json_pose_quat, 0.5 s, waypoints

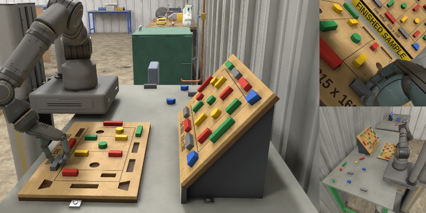R 118 -440 33, 3 2 -100, 100 3 3, 12, tips 13 27 104, 18 51 105, 4 51 105. Base. Camera 424 -1124 433, -5 94 -34, 100 5 -1
{"arm": {"position": [0.118, -0.440, 0.033], "rotation": [0.005, 0.696, 0.717, 0.017], "gripper": 0.012, "thumb": [0.013, 0.027, 0.104], "index": [0.018, 0.051, 0.105], "middle": [0.004, 0.051, 0.105]}, "base": [0.000, 0.000, 0.000]}

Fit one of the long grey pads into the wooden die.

{"arm": {"position": [0.121, -0.436, 0.051], "rotation": [0.005, 0.697, 0.717, 0.018], "gripper": 0.027, "thumb": [0.013, 0.017, 0.104], "index": [0.018, 0.061, 0.105], "middle": [0.004, 0.061, 0.105]}}
